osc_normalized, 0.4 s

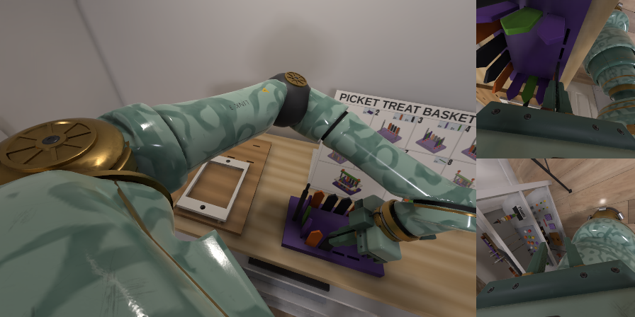R 147 -299 538, 54 37 -76, -69 -32 -65, 34. L 401 84 911, -25 35 -90, -81 -58 0, 4. Base. Head 54 47. Camera 115 64 1370, 40 55 -73, 81 -59 0

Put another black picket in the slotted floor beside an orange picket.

[0.000, 0.000, 0.000, 0.000, 0.000, 0.000, 0.39, 0.000, 0.005, -0.040, 0.003, 0.017, -0.007, 1.00, 0.000, 0.000, 0.000, 0.000, 0.000]
